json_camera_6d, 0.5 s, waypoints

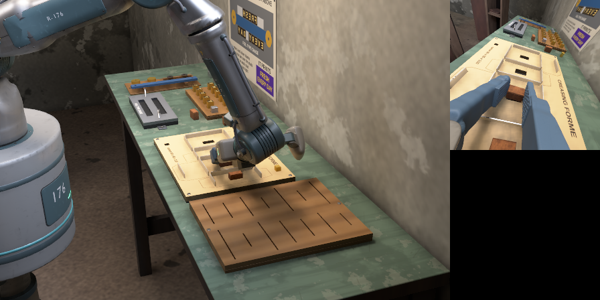R 14 10 1472, -23 12 97, 96 -16 25, 29. Base. Camera 651, -3 -91 -42
{"arm": {"position": [0.014, 0.010, 1.472], "rotation": [-0.181, -0.981, 0.075, 0.956, -0.158, 0.249], "gripper": 0.029}, "base": [0.000, 0.000, 0.000]}

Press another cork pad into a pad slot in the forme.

{"arm": {"position": [0.013, 0.014, 1.475], "rotation": [-0.192, -0.979, 0.072, 0.953, -0.168, 0.253], "gripper": 0.000}, "base": [0.000, 0.000, 0.000]}
